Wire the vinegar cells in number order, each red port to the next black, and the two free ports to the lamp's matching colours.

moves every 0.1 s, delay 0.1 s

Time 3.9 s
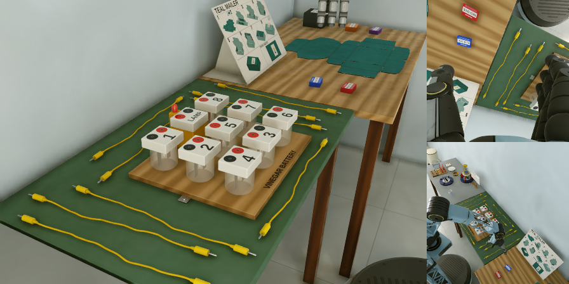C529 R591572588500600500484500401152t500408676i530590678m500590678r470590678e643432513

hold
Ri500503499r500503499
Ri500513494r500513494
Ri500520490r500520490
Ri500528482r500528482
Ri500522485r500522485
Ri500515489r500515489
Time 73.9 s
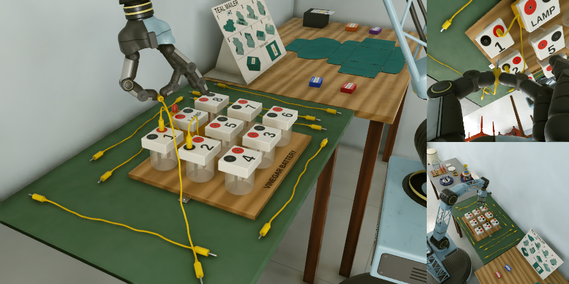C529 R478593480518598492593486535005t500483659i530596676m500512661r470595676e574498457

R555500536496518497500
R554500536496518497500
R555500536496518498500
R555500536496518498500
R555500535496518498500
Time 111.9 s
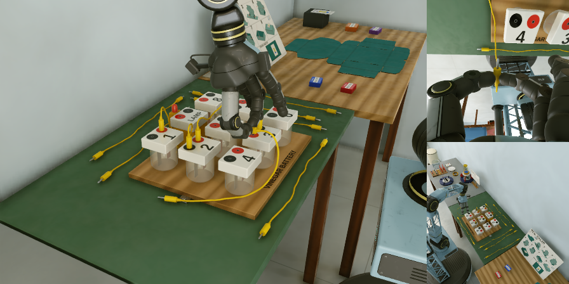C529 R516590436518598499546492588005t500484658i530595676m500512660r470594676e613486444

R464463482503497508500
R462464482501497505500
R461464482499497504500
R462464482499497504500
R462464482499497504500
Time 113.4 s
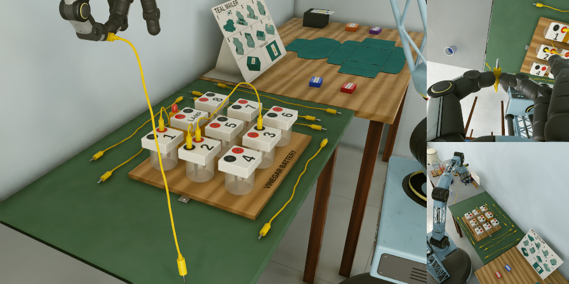C529 R461541410497600500533501594005t500484658i530595676m500512660r470594676e573498438

R508529507500500499500
R512530509500500498500
R514530510500501498500
R518528514
R524524519500502500500
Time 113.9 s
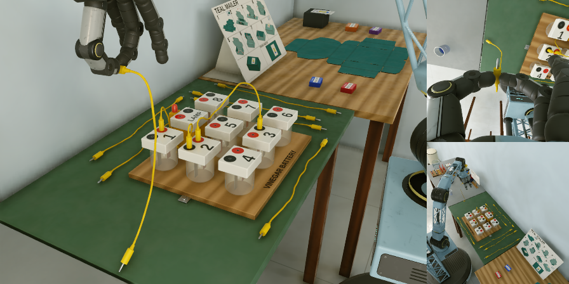C529 R467557415500600500534500594005t500484658i530595676m500512660r470594676e580495441

R528520520500503500500
R531518522500504499500
R532519522500504498500
R534520519500504496500
R537521517499503494500
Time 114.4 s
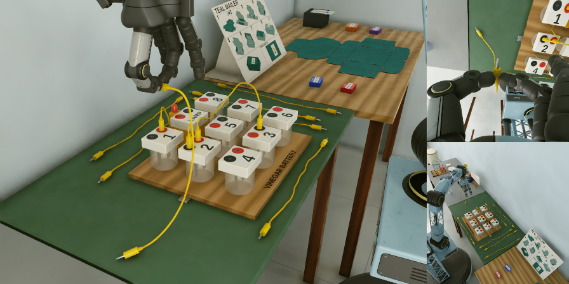C529 R483568426502600499540500592005t500484658i530595676m500512660r470594676e596490444

R540522516499503492500
R541523514498503490500
R542523512498503488500
R542523511497503488500
R542525511497503488500
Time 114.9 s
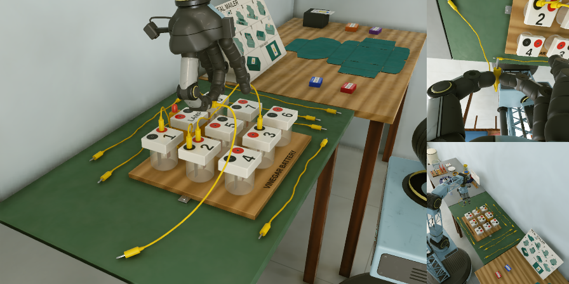C529 R503579432517599496544496590005t500484658i530595676m500512660r470594676e604488445

R543526513497503487500
R541530515495502487500
R538536516493502486500
R531545516492502487500
R522552515492501489500
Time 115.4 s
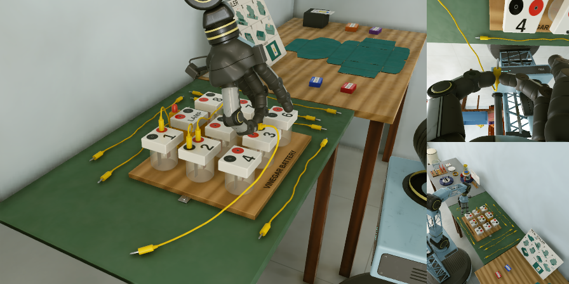C529 R526598440539591484547495588005t500484658i530595676m500512660r470594676e604488447

R513549511494500493500
R505539505
R502523501500500499500
R501509500
hold
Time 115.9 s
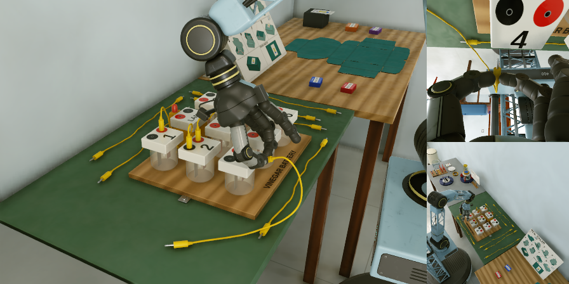C529 R530615443546586479547496588005t500484658i530595676m500512660r470594676e594490450

hold
R499508501
R498515502
R496514503
R495506503
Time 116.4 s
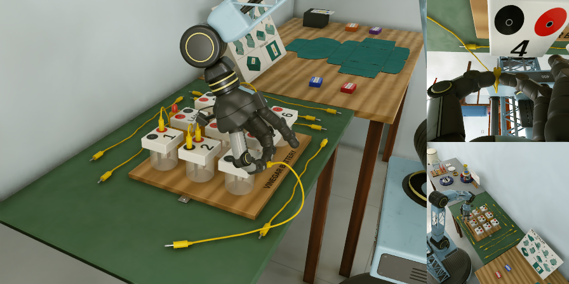C529 R529619444546586479547496588005t500484658i530595676m500512660r470594676e590491450

R493498503
R493492504
R491489505
R491490505
R491492505
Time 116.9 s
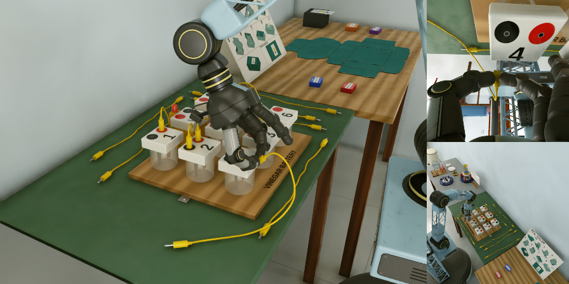C529 R525616446545587479547496588005t500484658i530595676m500512661r470594676e589492451

R491494505
R491497505
R491498504
R495496502
R500492500
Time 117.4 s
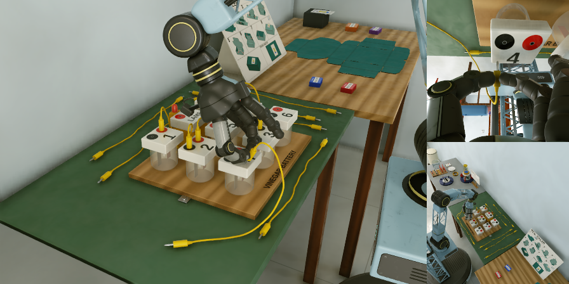C529 R520614448546587479547496588005t500484658i530595676m500512661r470594676e587493452

R502489499
R501486499
R500480500
R498472502
R489467509499498500500
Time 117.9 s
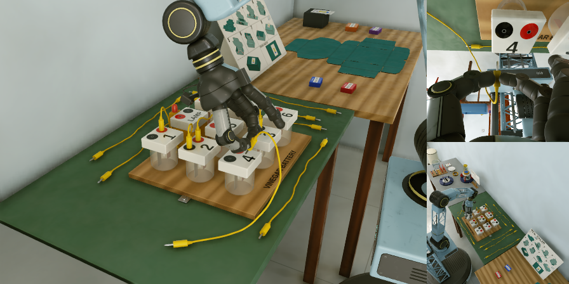C529 R521606447545587479547496588005t500484658i530595676m500512661r470594676e590492451

R479471516498496501500
R473495520497495501500
R474519520497495500500
R483532513
R494531505500499500500
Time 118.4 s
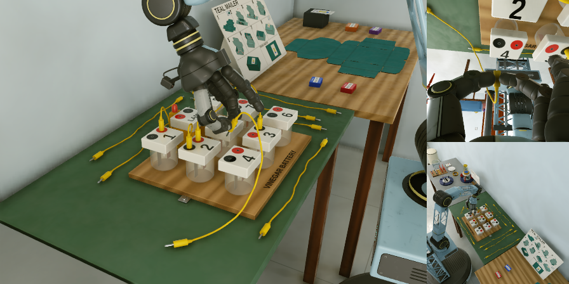C529 R509604456546586479541500591005t500484658i530595676m500512661r470594676e581495454

R500519500
hold
hold
hold
hold
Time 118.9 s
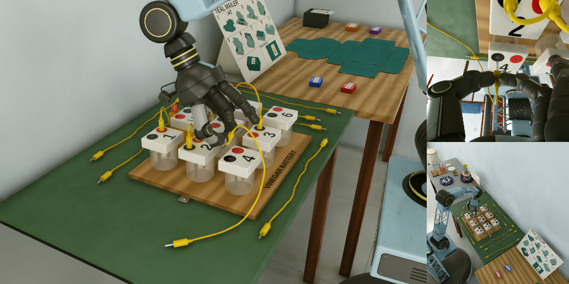C529 R509609456546587480541500591005t500484658i530595676m500512661r470594676e579496455

hold
R501489500
R502478499
R510470494500501500500
R518470488501502500500
R527479482501503499500
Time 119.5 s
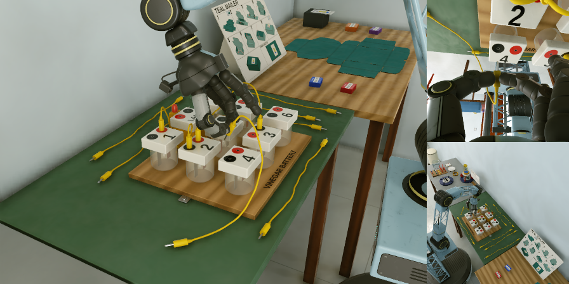C529 R511602455546587480541500591005t500484658i530595676m500512661r470594676e584494453

R533491478501503499500
R534506478501504499500
R531516479501503499500
R520529487501502499500
R510537493
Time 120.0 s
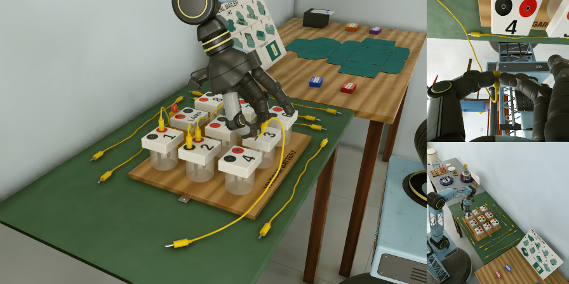C529 R528601444545587479547497588005t500484658i530595676m500512661r470594676e599489449

R503537498
R501529499
R500516500500500500500
hold
hold
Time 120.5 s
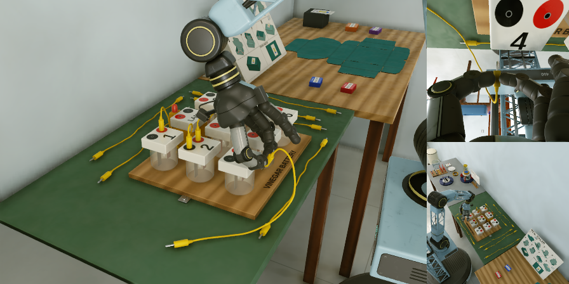C529 R529615443546586479547496588005t500484658i530595676m500512661r470594676e593491450

hold
R496502503
R491504505
R488505506
R489505506
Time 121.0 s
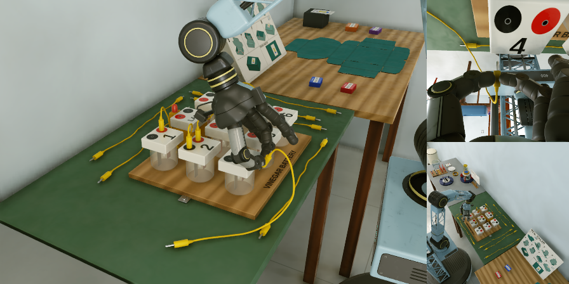C529 R527616444546587479547496588005t500484658i530595676m500512661r470594676e590492450

R492505505
R493504504
R494500503
R495497503
R496496503
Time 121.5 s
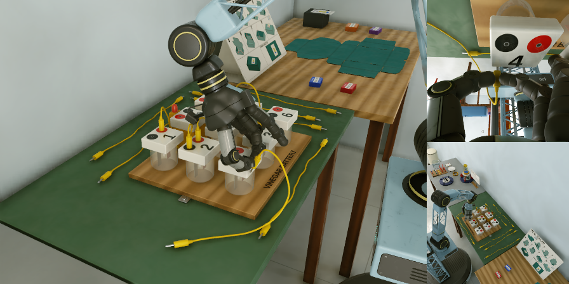C529 R523618446546587479547496588005t500484658i530595676m500512661r470594676e586493451

R496496503
R497497503
R497498502
R497499502
R497499502
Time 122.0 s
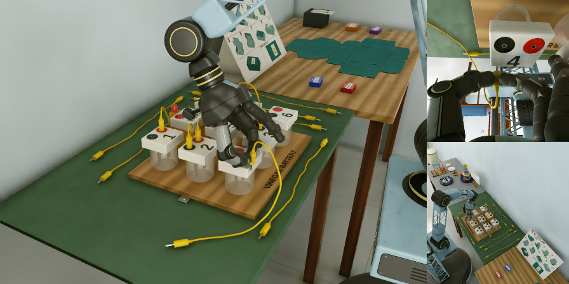C529 R521616448546587479547496588005t500484658i530595676m500512661r470594676e586493451

R499496501
R501493500
R502490499
R501487499
R501482499
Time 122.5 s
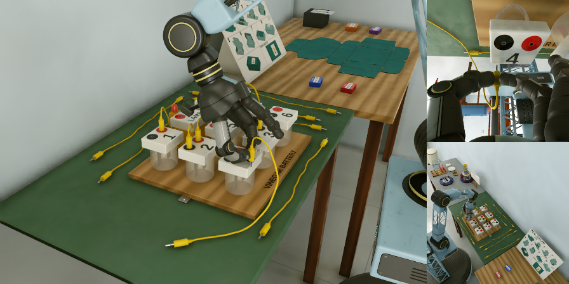C529 R521614448545587479547496588005t500484658i530595676m500512661r470594676e587493451

R500477500
R496468503
R490464508499498500500
R480475516498496501500
R472493521497495501500
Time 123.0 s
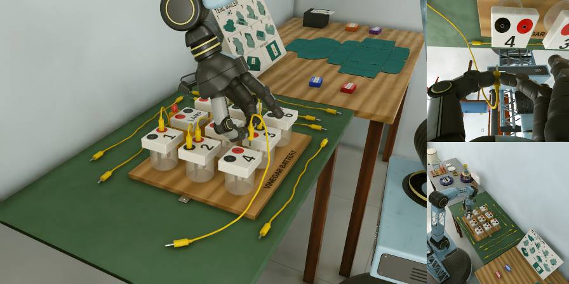C529 R518598450545587480546497589005t500484658i530595676m500512661r470594676e591491451

R475517519498496500500
R484533512499497500500
R493535505
R498527502
R501515500
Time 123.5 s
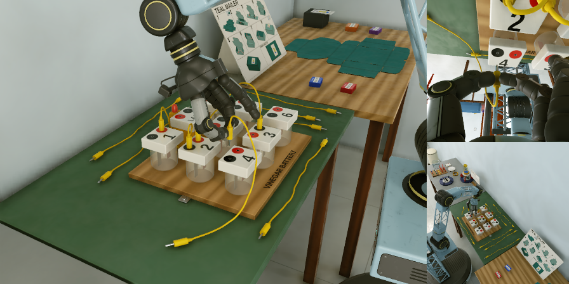C529 R509609456546586480541500591005t500484658i530595676m500512661r470594676e579496454

hold
hold
hold
hold
hold
R501505499501500499500
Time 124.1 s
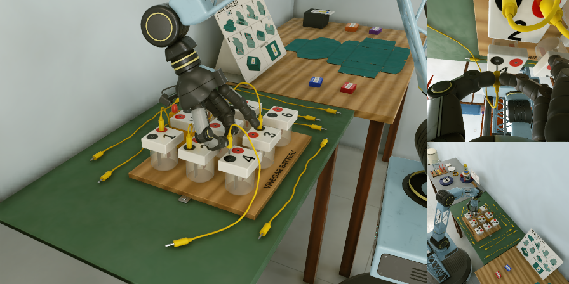C529 R509612456545587480541500591005t500484658i530595676m500512661r470594676e578496454

R501509499501500498500
R501511499
R501509500
hold
R500502500
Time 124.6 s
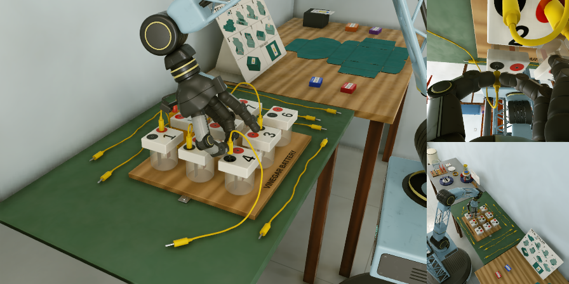C529 R510616456547586481541498591005t500484658i530595676m500512661r470594676e576497455

hold
hold
Rt500514491i500503499m500478486r500503499
Rt500520487m500470478
R501503499t500520486i500501499m500469477r500501499
R501506499t500521486r500499500
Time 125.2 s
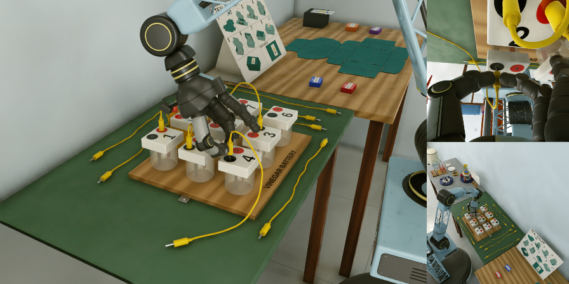C529 R510616456547586481541498591005t500484658i530597676m500512661r470597675e576497455

R501508499r500498501
R501509499i500498501
hold
R501504500
hold
